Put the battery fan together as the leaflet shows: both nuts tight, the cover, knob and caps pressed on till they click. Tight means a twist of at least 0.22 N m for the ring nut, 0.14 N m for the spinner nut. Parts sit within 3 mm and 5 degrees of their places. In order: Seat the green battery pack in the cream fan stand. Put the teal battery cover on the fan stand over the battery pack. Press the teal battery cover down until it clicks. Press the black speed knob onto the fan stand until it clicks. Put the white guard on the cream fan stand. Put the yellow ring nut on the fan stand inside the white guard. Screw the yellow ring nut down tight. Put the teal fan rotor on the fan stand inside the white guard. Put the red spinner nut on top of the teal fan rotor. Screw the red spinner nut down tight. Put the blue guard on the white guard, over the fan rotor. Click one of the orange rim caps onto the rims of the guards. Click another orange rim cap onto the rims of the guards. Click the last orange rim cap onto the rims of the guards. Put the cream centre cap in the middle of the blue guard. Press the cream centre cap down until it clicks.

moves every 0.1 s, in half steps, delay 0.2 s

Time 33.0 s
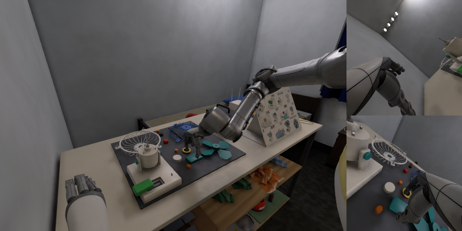C523 R519615401500600500447500585036t513515634i516586635m507547580r489543571e605535424 L445589313440559555524578442103t509510633i525388635m507387635r489387631e533601206

R501526497
R501518497e495506498
hold
hold
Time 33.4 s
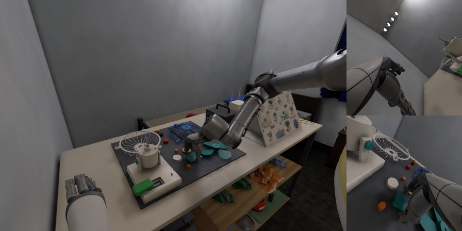C523 R520621401499600500447500585036t513515634i516586635m507547580r489543571e605540422 L445589313440559555524578442103t509510633i525388635m507387635r489387631e533601206

R501500497
Rt500501500i500497500
Rt500502500i500495500
Rt500502500i500495500
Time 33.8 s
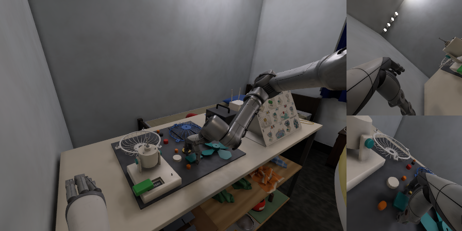C523 R520622401499600500447500585036t513515634i516586635m507547580r489543571e605540422 L445589313440559555524578442103t509510633i525388635m507387635r489387631e533601206

Rt500503500i500495500
Ri500496500
Rt500503500i500496500
Rt501504500i500496500
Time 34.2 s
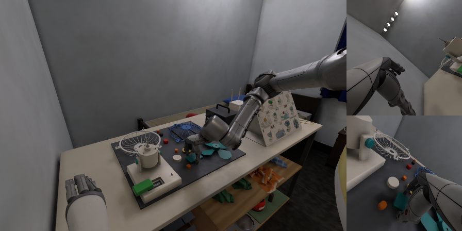C523 R520622401499600500447500585029t513518634i516580635m507547580r489543571e605540422 L445589313440559555524578442103t509510633i525388635m507387635r489387631e533601206

Ri500496500
Rt500509499i501491499m500500499r500500499
Rt501519496i502480495m500500496r500500497
Rt502528493i504472491
Rt502528493m500500497r500500497
R499482498t502529493i504471491m500500497r500500497
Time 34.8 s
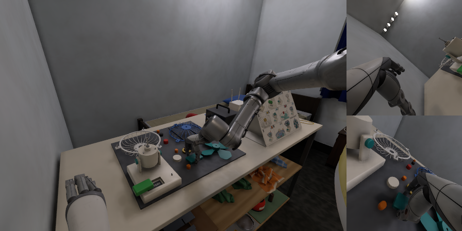C523 R520622401499600500447500585025t514520634i516577635m507547577r489543569e605540422 L445589313440559555524578442103t509510633i525388635m507387635r489387631e533601206

R500458494t502529492m500500497r500500497
R496442482t503530492m500500497r500500497
R492442467t502530492i504472491m500500497r500501497
R485454446t502529493m500500497r500501497e459492498
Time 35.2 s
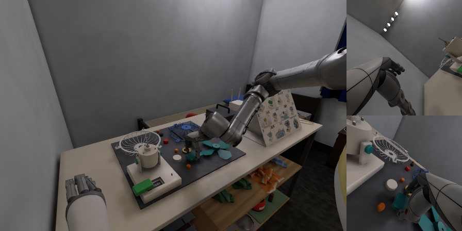C523 R520617400499600500447500585025t514521634i516576635m507547574r489543566e605538423 L445589313440559555524578442103t509510633i525388635m507387635r489387631e533601206

R479472423t502529493m500500497r500501497e439510490
R474486407499498498500t502529492m500501497r500501498e424528478
R473492399t502529492r500501498e417538468
R469492399t502529492r500501499e412540461
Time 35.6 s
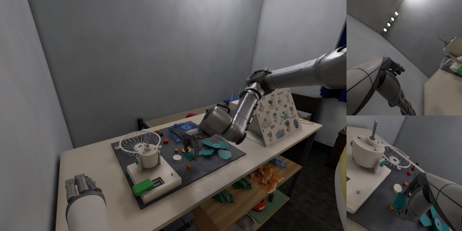C523 R515609384499600500447500585025t514521634i516576635m507547569r489545561e593539421 L445589313440559555524578442103t509510633i525388635m507387635r489387631e533601206

R459494402t502529492m500501499r500501499e407538454
R444494414t502529493e406530448
R429492430t502529493e409518447
R414494448500498500500t502529492e416508449
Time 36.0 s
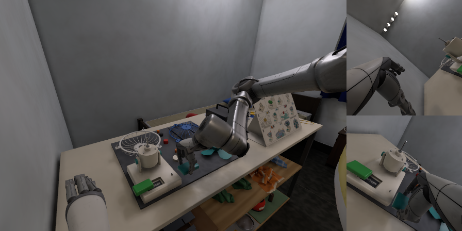C523 R508608366500600500447500585025t514521634i516576635m507549568r489546560e579545414 L445589313440559555524578442103t509510633i525388635m507387635r489387631e533601206

R404492468t502529492e425496454
R406494480t502529492e433488460
R415494488t502529492
R439502494t502529492
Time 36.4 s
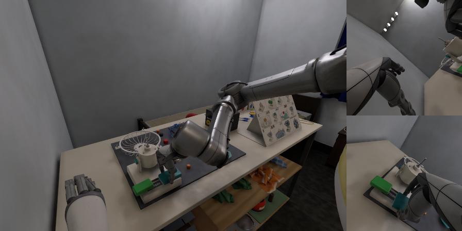C523 R489606356500600500446500584026t514521634i516576635m507549567r489546560e561548404 L445589313440559555524578442103t509510633i525388635m507387635r489387631e533601206

R465512497t501529493
R487516500t501529493
Rt501529492
Rt501529492
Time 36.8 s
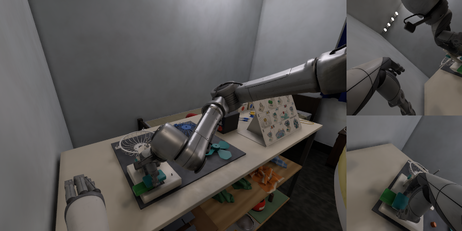C523 R477609354500600500446500584026t514521634i516576635m507549567r489546560e552547397 L445589313440559555524578442103t509510633i525388635m507387635r489387631e533601206

Rt501529492
Rt501529492
Rt501529492
Rt501529492
R503500503t501529492
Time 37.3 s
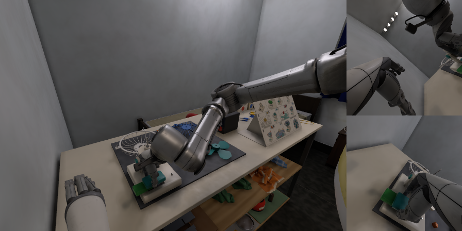C523 R477609355500600500446500584026t514521634i516576635m507549567r489546560e552547397 L445589313440559555524578442103t509510633i525388635m507387635r489387631e533601206

Rt501529492
Rt501529492
Rt501529492
Rt501529492
Rt501529492
R501502502t501529492
R501506504t501529492
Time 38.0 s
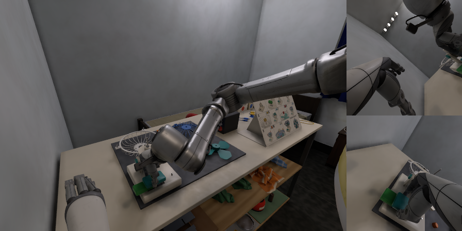C523 R477609355500600500446500584025t514521634i516576635m507549567r489546560e552547397 L445589313440559555524578442103t509510633i525388635m507387635r489387631e533601206

R501510504t501529492
R501514502t501530492
R500518500t501530492
R500520500t501530492
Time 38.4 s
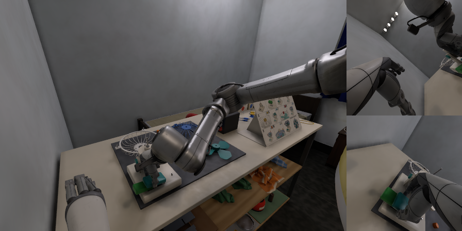C523 R477610356500600500446500584026t514520634i516576635m507549567r489546560e553548397 L445589312440559555524578442103t509510633i525388635m507387635r489387631e533601206

Rt501530492
Rt503530492
Rt503530492
R502516499t503530492
R502514499t503530493
R501510497t503530493
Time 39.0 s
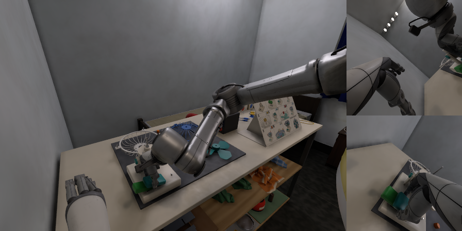C523 R477611356499600500446500584026t514520634i516575635m507549567r489546560e553549397 L445589313440559555524578442103t509510633i525388635m507387635r489387631e533601206

R501504497t503530493
R502500499t503530493
R502496499t503530492
R501492497t503531492e494488500
R501486497t503531492e492486501
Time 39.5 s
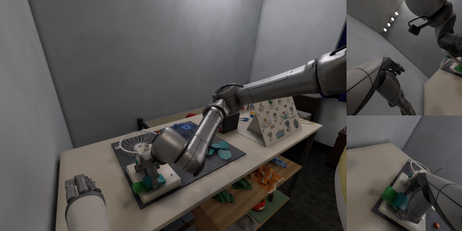C523 R477611356500600500446500584026t513519634i516575635m507549567r489546560e553548397 L445589313440559555524578442103t509510633i525388635m507387635r489387631e533601206

R502480499t503530492
R503474501t503530492
R502470499t503530492
R502472499t503530493
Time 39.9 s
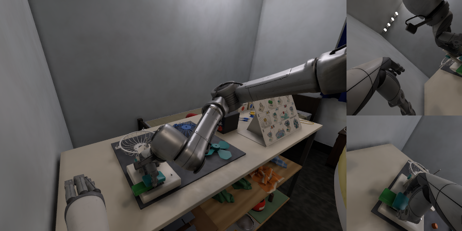C523 R476608355500600500446500584026t514520634i516575635m507549567r489546560e552546397 L445589312440559555524578442103t509510633i525388635m507387635r489387631e533601206

R503482501502500499500t503530493
Rt503530493
Rt503530492
Rt503530492
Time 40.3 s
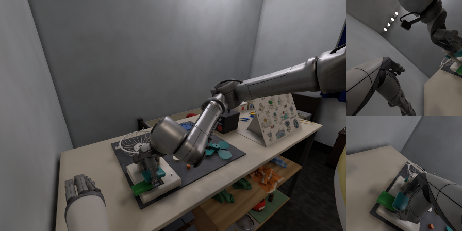C523 R477603356500600500446500584026t514520634i516576635m507549567r489546560e552544398 L445589313440559555524578442103t509510633i525388635m507387635r489387631e533601206

R504496499t503530492
R508480499t503530492
R515464501500502500500t503530492
R528470501500504500500t503530492
R540488501500506500500t503530492e515498514
R548504504500508500500t503530492
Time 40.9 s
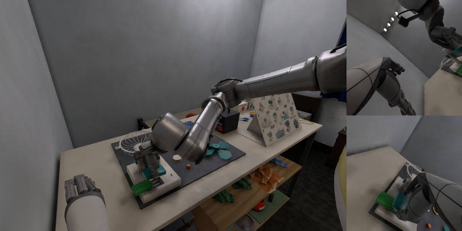C523 R478599356500600500447499585026t514520634i516576635m507549567r489546560e553543400 L445589313440559555524578442103t509510633i525388635m507387635r489387631e533601206

R555512512499510498500t503530492
R568522531499512498500t503530492
R577528549500514500500t503530492e566516538
R583530562500516500500t503530492e579512542
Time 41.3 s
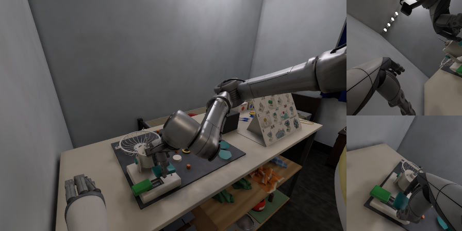C523 R487599357500600500451500587026t514520634i516576635m507549567r489546560e557545402 L445589313441559555524578442103t509510633i525388635m507387635r489387631e533601206

R583530566499518498500t503530492e582510539
R583532568499518498500t503530492e587508535
R581532567500518500500t503530492e588506533
R583530566500518500500t503530492e588502528
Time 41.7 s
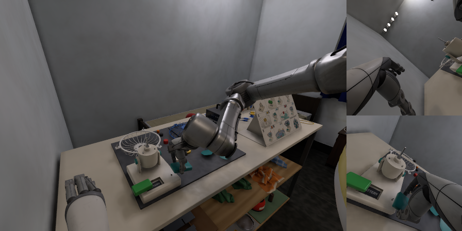C523 R506607371500600499463501593026t514520634i516576635m507549567r489546560e578548413 L445589313441559555524578442103t509510633i525388635m507387635r489387631e533601206

R580530563500518500500t503530492e585496525
R571526558502516499500t503530492
R558524545501514497500t503530492
R535524528t503530492
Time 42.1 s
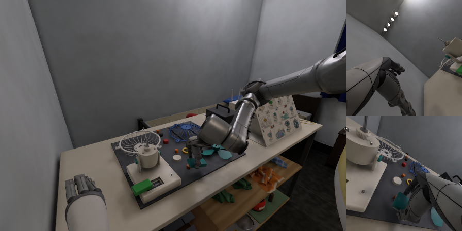C523 R521613383500600499474501597026t514520634i516576635m507549567r489546560e593548417 L445589313441559555524578442103t509510633i525388635m507387635r489387631e533601206

R515526512t503530492
R505528502t504530492
R502524499501500502500t503523495i503479494
R501514497t501508499i501493499
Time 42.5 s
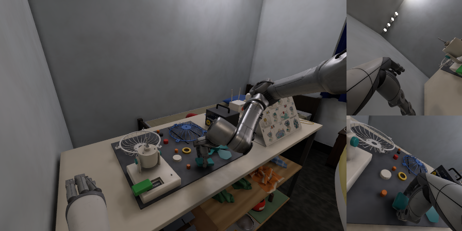C523 R529619390501600499480501598026t514520634i516576635m507549567r489546560e602549418 L445589313440559555524578442103t509510633i525388635m507387635r489387631e533601206

Rt500499500i500501500
hold
Rt500499500
Ri500500499
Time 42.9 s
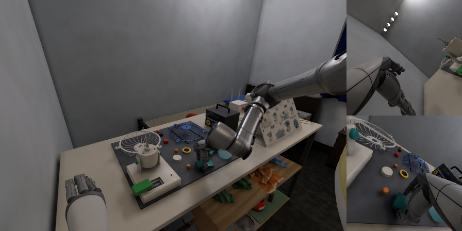C523 R529622390500600500480500598029t513518634i516578635m507549567r489546560e603551418 L445589313440559555524578442103t509510633i525388635m507387635r489387631e533601206

Rt500498500i500502500
Rt499495499i500508500m500499504r500499503
Rt499496500m500498507r500498506
Rt500499500m500498508r500497507
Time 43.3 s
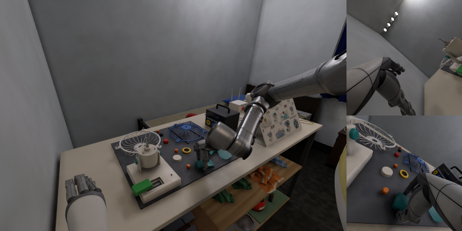C523 R529622390500600500480500598030t513517634i516579635m507549567r489546560e603551418 L445589313440559555524578442103t509510633i525388635m507387635r489387631e533601206

R502496499t500502500m500500507r500499506
R502482499m500500505r500500505e494484506
R499466498t500502500m500500503
R499456498m500500502r500500502
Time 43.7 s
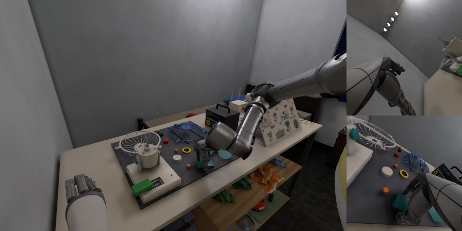C523 R529622390500600500480500598036t513514634i516586635m507547576r489543568e603551418 L445589313440559555524578442103t509510633i525388635m507387635r489387631e533601206

R501454497
R502458499
R502468499
R502482499
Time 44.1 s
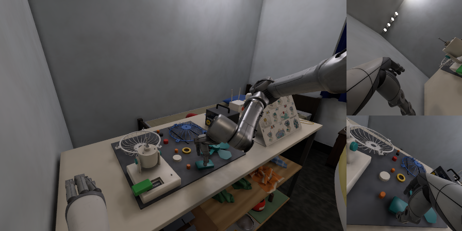C523 R529614390499600500480500598034t513516634i516586635m507547580r489544571e602546420 L445589313440559555524578442103t509510633i525388635m507387635r489387631e533601206

hold
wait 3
R499498498
R499498496
hold
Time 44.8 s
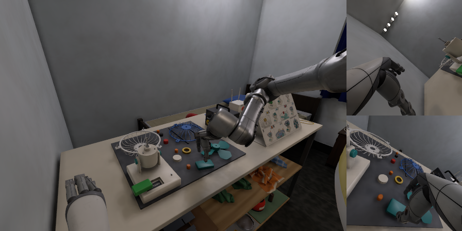C523 R529610391500600500480500598034t513516634i516586635m507547580r489544571e602545420 L445589313440559555524578442103t509510633i525388635m507387635r489387631e533601206

hold
hold
R483496476500496500500t500502500i500497500e468502494
R459492451500492500500t500501500
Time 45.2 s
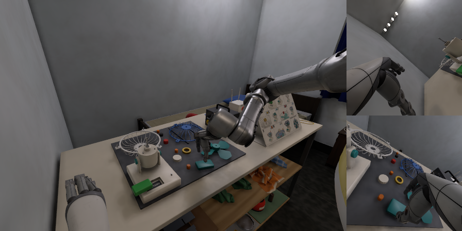C523 R529610390500600500480500598034t513516634i516586635m507547580r489544571e602545420 L445589313440559555524578442103t509510633i525388635m507387635r489387631e533601206

R442486431500488500500t500510499i501489499m500500498r500500498
R434484421500486500500t500501500i500499500m499500500r500499500e411518470
R430484416500484500500t500504500i501496500r500500501e401508465
R430484416500484500500t500497501i500504501m500500501e391480468
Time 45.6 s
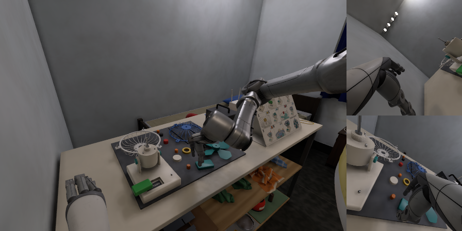C523 R520608380500600499474501596025t514521633i517578635m507547579r489544570e592548417 L445589313440559554524578442103t509510633i525388635m507387635r489387631e533601206

R427484424500484500500e385452468
R420484431500484500500e394452463
R414484441500482500500e413470458
R409484452498482501500e428480458
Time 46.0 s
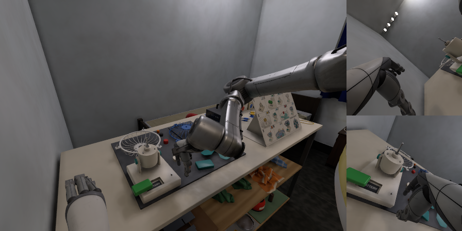C523 R502605361501600500461500592029t513519634i517582636m507547580r489544572e563542408 L445589313440559555524578442103t509510633i525388635m507387635r489387631e533601206

R403482464498484501500e437480459
R400482474499484503500e444478460
R406484480499486503500e451480462
R421490486499488503500e461486467
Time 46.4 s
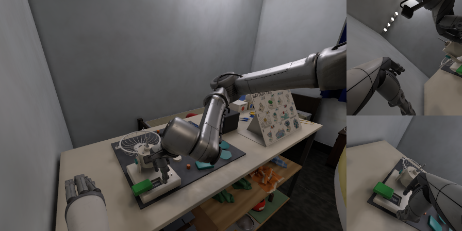C523 R481602352501600500450501587029t513519634i517582636m507547580r489544572e548537398 L445589313440559555524578442103t509510633i525388635m507387635r489387631e533601206

R449500493499492503500e477496478
R476510498e492506488
R494510502501498502500
R501502502
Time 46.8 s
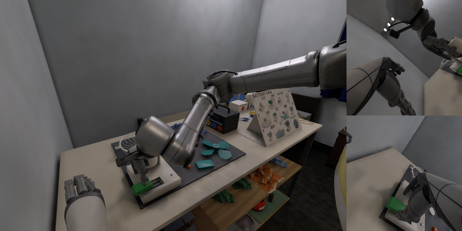C523 R469601350501600500445501584029t513519634i517582636m507547580r489544572e542535393 L445589312440559555524578442103t509510633i525388635m507387635r489387631e533601206

hold
hold
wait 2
R504498501
R505498502
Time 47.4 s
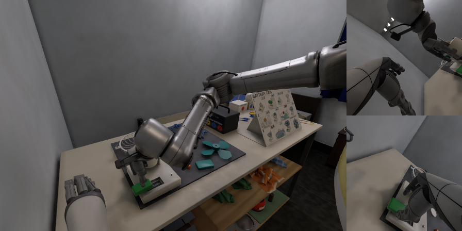C523 R468602350501600500445500583029t513519634i517582636m507547580r489544572e542536393 L445589312440559555524578442103t509510633i525388635m507387635r489387631e533601206

hold
hold
hold
R504516499
R503532497499498503500
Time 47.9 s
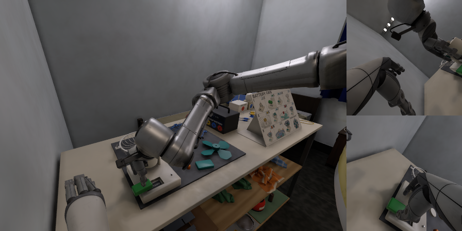C523 R468602350501600500445500583029t513519634i517582636m507547580r489544572e542536393 L445589313440559555524578442103t509510633i525388635m507387635r489387631e533601206

R504536499
R503532501
R502524499
R502518499e498506494
